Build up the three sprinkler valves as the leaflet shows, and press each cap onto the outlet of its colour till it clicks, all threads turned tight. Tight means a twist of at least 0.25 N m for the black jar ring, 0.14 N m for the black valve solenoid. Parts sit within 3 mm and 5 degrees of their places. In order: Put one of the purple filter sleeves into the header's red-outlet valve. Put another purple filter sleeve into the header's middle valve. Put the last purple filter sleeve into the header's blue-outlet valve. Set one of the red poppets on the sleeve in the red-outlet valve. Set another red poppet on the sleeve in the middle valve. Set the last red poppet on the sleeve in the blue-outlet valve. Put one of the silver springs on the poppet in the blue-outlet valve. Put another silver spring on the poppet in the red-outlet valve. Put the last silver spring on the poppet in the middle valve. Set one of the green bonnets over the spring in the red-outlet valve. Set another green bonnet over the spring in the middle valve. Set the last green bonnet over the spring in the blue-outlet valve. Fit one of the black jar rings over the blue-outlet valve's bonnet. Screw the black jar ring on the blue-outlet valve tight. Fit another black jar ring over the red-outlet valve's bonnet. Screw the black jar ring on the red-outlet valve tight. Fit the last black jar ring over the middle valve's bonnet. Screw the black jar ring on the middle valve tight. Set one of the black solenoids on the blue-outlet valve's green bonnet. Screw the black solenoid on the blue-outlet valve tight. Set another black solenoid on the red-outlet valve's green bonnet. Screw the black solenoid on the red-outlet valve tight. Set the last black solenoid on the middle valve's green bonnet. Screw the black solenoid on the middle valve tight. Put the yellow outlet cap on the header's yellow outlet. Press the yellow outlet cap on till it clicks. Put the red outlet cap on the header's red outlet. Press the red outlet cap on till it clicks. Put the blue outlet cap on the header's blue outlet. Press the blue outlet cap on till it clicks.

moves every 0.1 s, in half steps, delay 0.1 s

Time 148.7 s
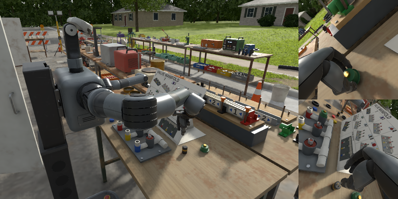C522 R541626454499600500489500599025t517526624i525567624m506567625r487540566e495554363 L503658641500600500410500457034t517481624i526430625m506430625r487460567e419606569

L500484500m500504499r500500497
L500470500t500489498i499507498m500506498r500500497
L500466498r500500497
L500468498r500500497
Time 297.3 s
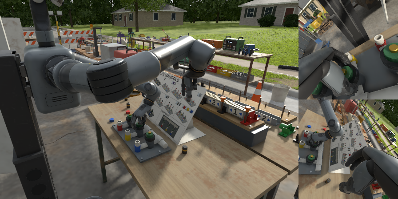C522 R541571436499600500499500600046t517516624i526578625m506578625r487540567e479529352 L484644494500600501572500570056t518487624i527416625m506414625r487458557e427568536

L500500500500460500500t500510500i501492500m500492500r500501504e475502531
L498500500500434500500t499508500i501492500m500491500r500501505
L496498501500412500500i500496500m500496500r500501505
L494498499500402498500i500501500m500501500r500501505e421508568
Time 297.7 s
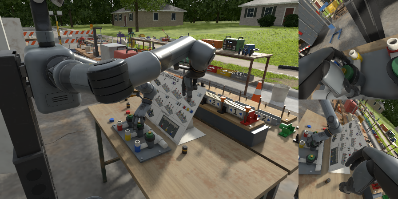C522 R541571436499600500499500600046t517516624i526578625m506578625r487540567e479529352 L484644494499600501532499595072t517496624i528408625m506406625r487459562e418569546

L493498497500400498500m500505500r500501504
L495500497500404498500r500500503
L497500496500406498500r500500502
L499500494500408498500
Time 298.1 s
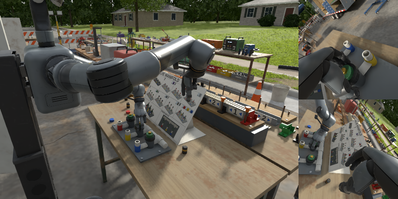C522 R541571436499600500499500600046t517516624i526578625m506578625r487540567e479529352 L483644493499600502460498592070t517496624i527410625m506410625r487460566e402570557

L498498492500408498500e435550498
L499498494500406498500e432580474
L501500496500404498500
L503500495499402496500
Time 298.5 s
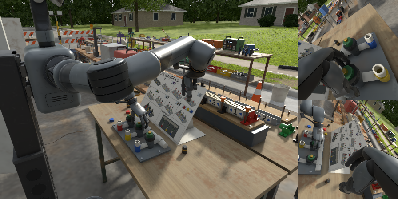C522 R541571436499600500499500600046t517516624i526578625m506578625r487540567e479529352 L483643492498600501410498544069t517496624i527410625m506410625r487460567e388585553

L504500497502400498500
L504500499502400500500
L504500499502398498500
L504500499502400498500e524548404
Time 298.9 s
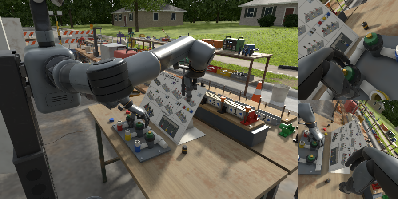C522 R541571436499600500499500600046t517516624i526578625m506578625r487540567e479529352 L484643491499600500404499470069t517496624i527410625m506410625r487460567e385602534

L504500499502400500500
L502500500502414502500
L500500498502436502500
L500500500502462500500
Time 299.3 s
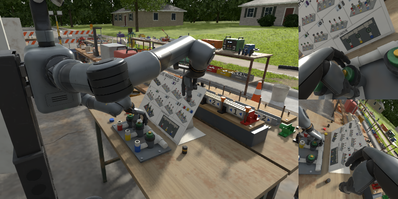C522 R541571436499600500499500600046t517516624i526578625m506578625r487540567e479529352 L485643491499600500440500420069t517496624i527410625m506410625r487460567e392607515

L500500500
hold
L498500500500500502500
L500500500
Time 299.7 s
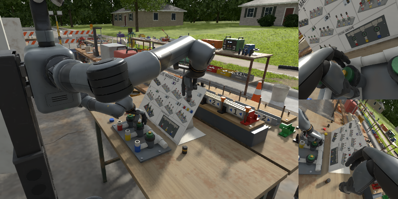C522 R541571436499600500499500600046t517516624i526578625m506578625r487540567e479529352 L484643491499600501446500416069t517496624i527410625m506410625r487460567e393607513

Lt500499500m500501500
Lt500495500i500504500m500505500
L498500498500498500500
Lm500505500
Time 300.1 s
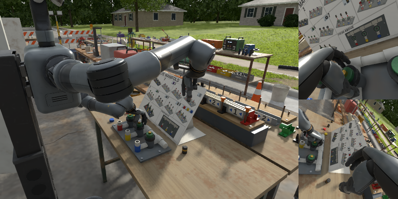C522 R541571436499600500499500600046t517516624i526578625m506578625r487540567e479529352 L485643491499600501446500416063t517493624i527413625m506414625r487460567e393607513

L498500498t500496500i500504500m500505500
L500500498500502500500t500496500m500505500
Lt500496500i500504500m500501500
Lt500496500i500504500
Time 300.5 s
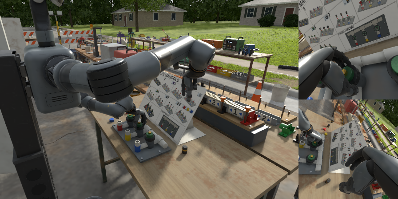C522 R541571436499600500499500600046t517516624i526578625m506578625r487540567e479529352 L484643491499600501446500416055t517489624i527417625m506417625r487460567e393607513

L500500500500502500500t500501500i500504500
L500500500500516500500t500499500i500500499m500502500e494496523
L500500502500536500500t501488499i500505500m500507499r500500498
L498500502500560500500t501478497i499509499m500512498r500500497
L496498503500584500500t501473495i499512499m500513497e464478586
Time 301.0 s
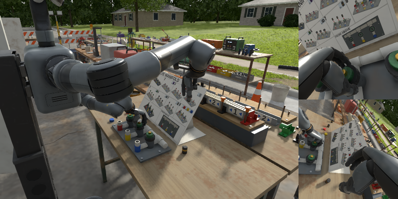C522 R541571436499600500499500600046t517516624i526578625m506578625r487540567e479529352 L485643491499600501430500428053t517488624i527419625m506418625r487460566e390606521

L496498503500596500500r500500497
L496498503498598500500t501472494i499513498m500515496r500500497e474452599
L494498503498600500500
L494498503498600500500r500500497
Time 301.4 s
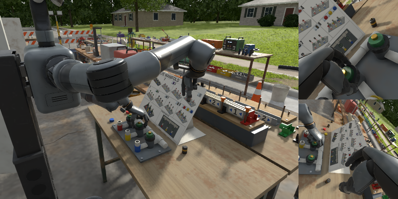C522 R541571436499600500499500600046t517516624i526578625m506578625r487540567e479529352 L484643491499600501400499492051t517486623i527420625m506418625r487460562e385596542

L497500505498600500500
L497500505500600500500
L497500505500596502500t502474495r500499498
L497500507499592504500
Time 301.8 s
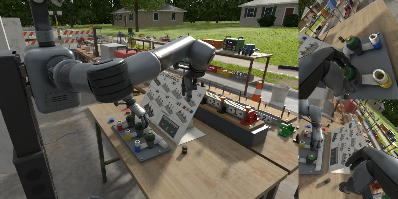C522 R541571436499600500499500600046t517516624i526578625m506578625r487540567e479529352 L483644492500600502422499563051t516485623i527419625m506417625r487460560e394577557

L500500508498590502500
L500500508500590502500r500499498
L501500506500592502500
L501500506498596502500
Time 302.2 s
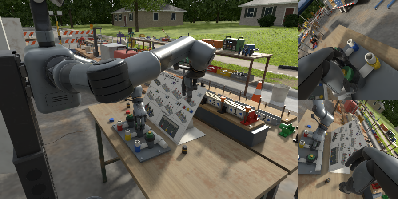C522 R541571435499600500499500600046t517516624i526578625m506578625r487540567e479529352 L483644493500600502479498598051t517486623i527419625m506418624r487458557e409567554

L503500507498598502500
L505500505500600502500
L505500505500592502500
L505500503500572502500
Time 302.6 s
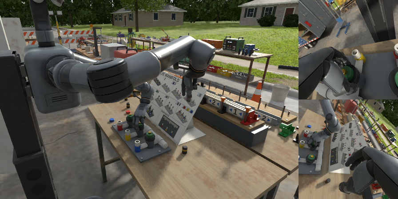C522 R541571436499600500499500600046t517516624i526578625m506578625r487540567e479529352 L484644493500600500551500586051t517485623i527419625m506418624r487458557e424567541

L505500503502548500500
L505500503502524500500
hold
hold
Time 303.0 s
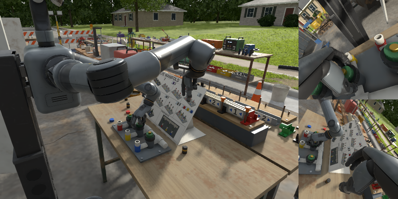C522 R541571436499600500499500600046t517516624i526578625m506578625r487540567e479529352 L484644493500600500574500567051t517485623i527419625m506417624r487458557e428566535

hold
Lt501484498i499509500m500510499r500499500
L503500504500498500500t500497500i500502500m500502500r500499500
Lt500501500i500499500m500499500r500501500
Lt500502500i500499500m500499500r500501500
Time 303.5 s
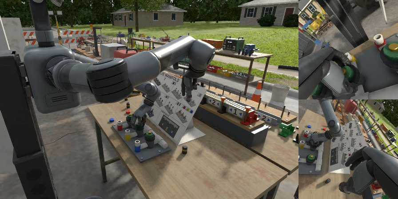C522 R541571436499600500499500600046t517516624i526578625m506578625r487540567e479529352 L484644493499600500574500567052t517486624i527418625m506417625r486457556e428566536

L502500502502498500500t500502500i500499500m500499500
L502500502502494500500t500503500i500498500m500499500
L500500502500480500500t500509500i501494500m500494500r500501503e491496516
L498500500500460500500i501492500m500492500r500501505
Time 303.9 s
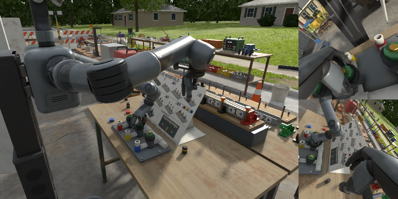C522 R541571436499600500499500600046t517516624i526578625m506578625r487540567e479529352 L484644494500600501571500571059t517489624i527415625m506413625r487458557e427566537

L496500501500434500500i501494500m500494500r500500507
L496500499500412500500t500502500i500500499m500500499r500501506
L496498499500404498500i500502500m500504500r500500505e427504567
L493498497500402498500i500502500
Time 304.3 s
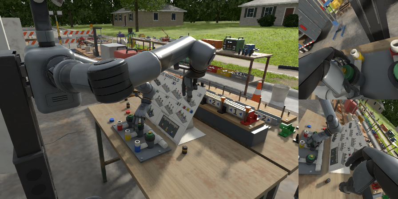C522 R541571436499600500499500600046t517516624i526578625m506578625r487540567e479529352 L484644493499600501524499597071t517496624i528410624m506408625r487460564e415568550

L495500497500404498500m500502500r500500502
L497502496500408498500
L497502496500412498500
L499498494498414498500
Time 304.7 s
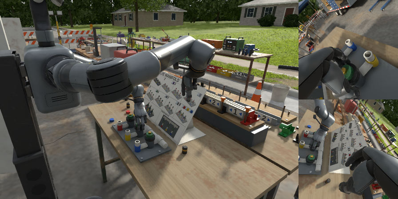C522 R541571436499600500499500600046t517516624i526578625m506578625r487540567e479529352 L483644493499600502454498589069t517496624i527410625m506411625r487460567e401568558

L499498494498412498500
L501500496500406498500
L501500496502400498500
L504500497502400498500
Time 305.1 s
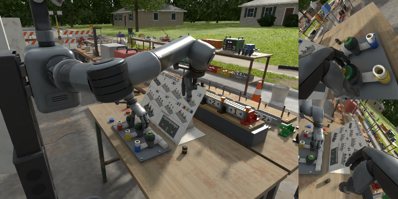C522 R541571436499600500499500600046t517516624i526578625m506578625r487540567e479529352 L483644492498600500408498540069t517496624i527410625m506411625r487460567e388586552

L504500497502400498500
L504500499504400499500
L504500499504400499500
L504500499502400500500
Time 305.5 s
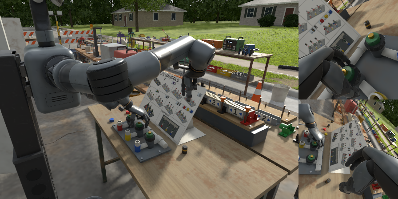C522 R541571436499600500499500600046t517516624i526578625m506578625r487540567e479529352 L484644491499600500406499466069t517496624i527410625m506411625r487460567e388602532

L502500500502412500500e536530412
L502500498502432500500
L500500500502456502500
L498500500502480502500
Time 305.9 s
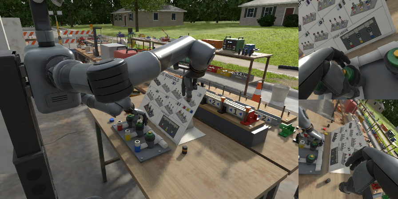C522 R541571435499600500499500600046t517516624i526578625m506578625r487540567e479529352 L485643491500600500438500422069t517496624i527410625m506411625r487460567e393606519

hold
L500500500
hold
Lt500495500i500505500m500505500
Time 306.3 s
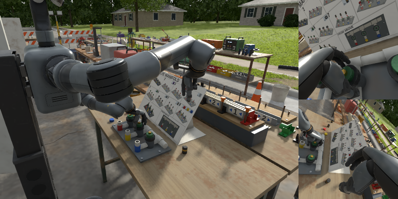C522 R541571436499600500499500600046t517516624i526578625m506578625r487540567e479529352 L485643491499600501445500417069t517496624i527410625m506411625r487460567e394606516

hold
L498500500500498500500i500505500m500505500
L498500498t500496500i500505500m500505500
L500500498500500500500t500496500i500505500m500505500
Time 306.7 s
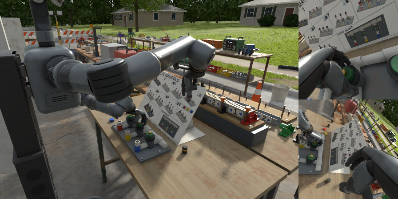C522 R541571436499600500499500600046t517516624i526578625m506578625r487540567e479529352 L484644491499600501446500416059t517492624i527416625m506416625r487460567e394606516

L500500500500502500500t500496500i500505500m500501500
Lt500496500i500500501m500499500
L500500498500502500500t500496500i500502500m500503500
L500500500500512500500t501486499i499507500m500508499r500500498
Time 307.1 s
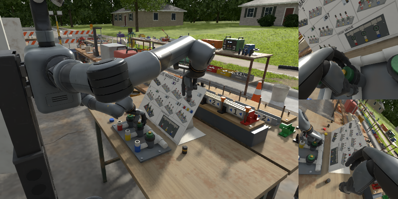C522 R541571436499600500499500600046t517516624i526578625m506578625r487540567e479529352 L485644491499600501445500417055t517489624i527418625m506416625r487460567e394606516

L498500502500532500500t501477496i499513498m500514497r500500497
L498500500500556500500t502474495i499513498m500514497e475486562
L498500500500580500500t501473495i499515498m500515497r500500497
L496498501498594500500t502473495r500500497
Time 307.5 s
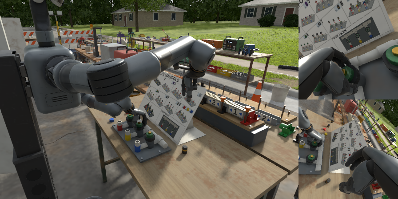C522 R541571436499600500499500600046t517516624i526578625m506578625r487540567e479529352 L484644491499600501421500438051t517487624i527420625m506419624r487460564e389603528

L496498503498598500500i499514498e474450597
L496500503500600500500r500500497
L494498503500600500500
L494500503498600502500
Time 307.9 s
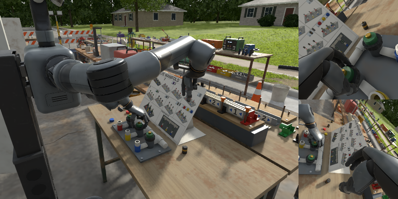C522 R541571436499600500499500600046t517516624i526578625m506578625r487540567e479529352 L484644491500600502400500509051t517487624i527420625m506419625r487460560e386591548

L494500503498598502500r500499498
L495500505498594502500
L497500507498588502500
L497500507501584504500t502474495r500499498
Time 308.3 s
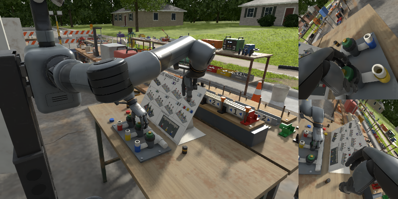C522 R541571436499600500499500600046t517516624i526578625m506578625r487540567e479529352 L483644492500600501432499573051t517486624i527420625m506418625r487459558e398570559

L497500507501584504500
L500500508500586502500
L502500508498592502500
L502500508500596502500
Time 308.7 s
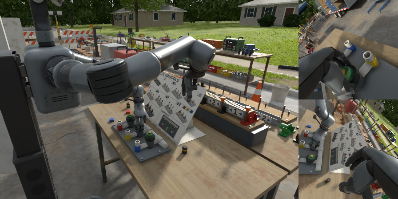C522 R541571435499600500499500600046t517516624i526578625m506578625r487540567e479529352 L483644493501600501489499599051t517486624i527419625m506418625r487458556e412565553

L503500506500600502500
L505500505502598502500
L505500505502582502500
L505500505502562502500e547488446
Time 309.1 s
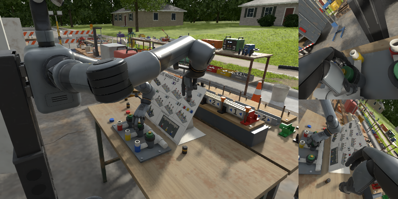C522 R541571436499600500499500600046t517516624i526578625m506578625r487540567e479529352 L484644493500600500558500581051t517486624i527419625m506418625r487458556e426566539

L505500503502536502500
hold
hold
Lt502478496i499513498m500514497r500499500
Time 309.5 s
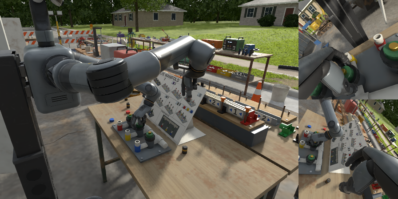C522 R541571436499600500499500600046t517516624i526578625m506578625r487540567e479528352 L484644493499600500575500567051t517486624i527419625m506418625r487458556e429564535

Lt501491499i500505499m500506499
Lt500501500i500499500m500499500r500501500
Li500499500r500501500
L503500504500498500500t500502500i500499500m500499500
L502500502500494500500t500503500i500499500m500499500
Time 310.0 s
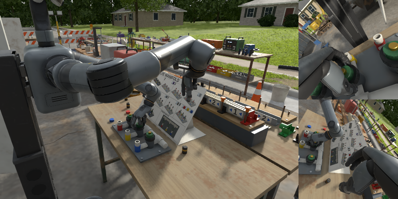C522 R541571436499600500499500600046t517516624i526578625m506578625r487540567e479528352 L484644493499600500574500567055t517487624i527417625m506415625r487458556e429564535

L500500502502480500500t500505500i500497500m500497500r500500501
L498500500502460500500t500508500i501493500m500493500r500501505
L498500500500434500500i501493500m500493500r500500506
L496500501500412500500i500496500m500497500r500500506e437506567
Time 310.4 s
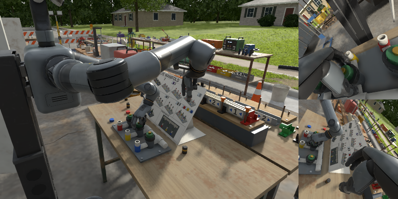C522 R541571436499600500499500600046t517516624i526578625m506578625r487540567e479528352 L484644493499600501557499582066t517493624i527411625m506410625r487459559e424566542

L494498499500404498500i500501500m500502500r500501505
L493498497500402498500r500501504e429492564
L495500497500406498500
L497502496500410498500e438502538
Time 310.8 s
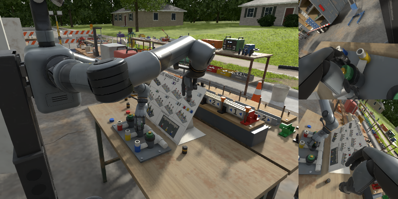C522 R541571436499600500499500600046t517516624i526578625m506578625r487540567e479529352 L484644494500600502488498599069t516496624i527410625m506410625r487460566e409564556

L499500496498412498500r500500501e433530523
L499500494498416498500
L499500494500414498500e433574488
L501498496500408498500
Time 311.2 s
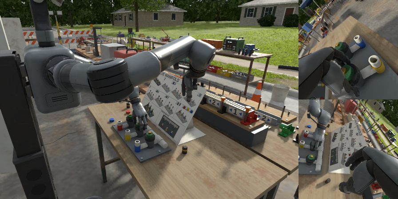C522 R541571436499600500499500600046t517516624i526578625m506578625r487540567e479529352 L483644493499600501431498572069t516496624i527411625m506410625r487460567e395574558

L501500496500402498500
L504500497502400498500
L504500499504400497500
L504500499502400498500
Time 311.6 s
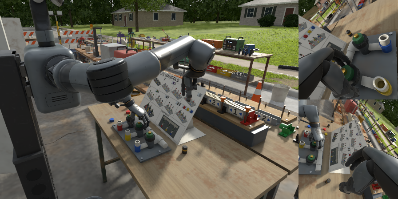C522 R541571436499600500499500600046t517516624i526578625m506578625r487540567e479529352 L483644491499600500400499507069t516496624i527411625m506410625r487460567e386594544

L504500499502400500500
L504502499502400500500e533546404
L504502497502410500500
L502500498502430502500e539512438
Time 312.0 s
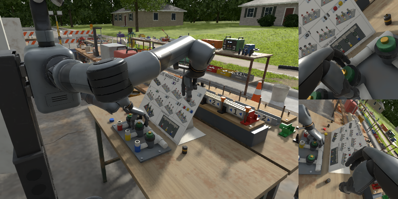C522 R541571436499600500499500600046t517516624i526578625m506578625r487540567e479529352 L484644491500600500422500438069t516496624i527411625m506410625r487460567e391605524

L500500500502454502500
hold
L498500500
L500498500500500500500
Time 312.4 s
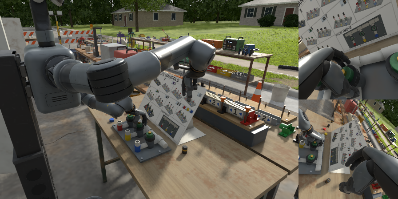C522 R541571436499600500499500600046t517516624i526578625m506578625r487540567e479528352 L485644491499600501442500419069t516496624i527411625m506410625r487460567e394605519

hold
L500500498t500495500i500505500m500505500
L498500498500498500500
L498500498t500495500i500505500m500505500
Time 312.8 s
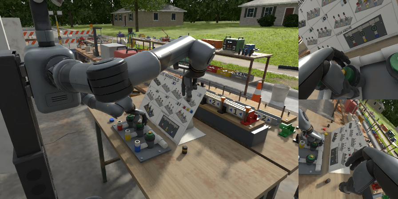C522 R541571436499600500499500600046t517516624i526578625m506578625r487540567e479528352 L485644491499600500442500419065t517494624i527413625m506413625r487460567e394605519

L498500498t500496500i500505500m500505500
Lt500496500i500505500m500505500
Lt500496500i500505500m500501500
L500500498500502500500t500496500i500499500
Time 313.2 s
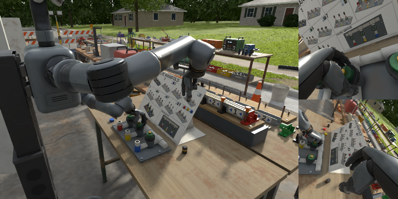C522 R541571436499600500499500600046t517516624i526578625m506578625r487540567e479528352 L484644491499600500443500418055t517489624i527418625m506417625r487460567e394605518

Lt501500500i500501500m500501499
L498500500500510500500t501492500i500505500m500506499r500500499
L500500502500528500500t501482498i499511499m500512498r500500497
L500500502500552500500t501474495i499514498m500514497e483484558
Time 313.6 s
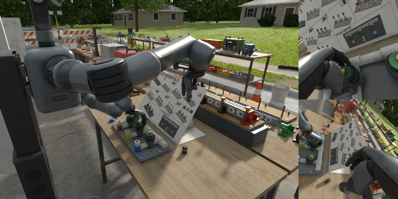C522 R541571436499600500499500600046t517516624i526578625m506578625r487540567e479528352 L484644491499600501437500422053t517487624i527418625m506417625r487460566e393605521

L498500502500576500500t501474495r500500497
L499498504500592500500t502472494i499513498m500514497r500500497
L497498505500598500500r500500497e475448592
L497498505500598500500r500500497
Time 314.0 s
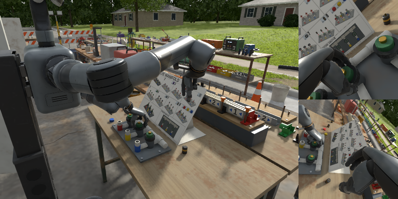C522 R541571436499600500499500600046t517516624i526578625m506578625r487540567e479528352 L484644491499600501404499471051t517486624i527420624m506418624r487460562e387597540

L499498506500598500500t501473495r500500497
L499498506498598500500e523412577
L499500506498598500500r500499498
L502500508498592500500
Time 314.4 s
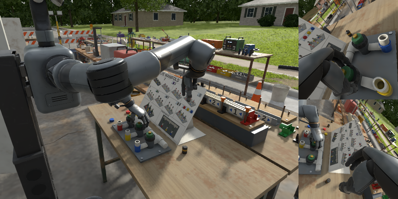C522 R541571436499600500499500600046t517516624i526578625m506578625r487540567e479529352 L483645491499600501410499544051t517486624i527420624m506418625r487460559e392579556

L502500508498584502500
L504500509500578502500r500499499
L505500507500566500500
L505498507500554500500
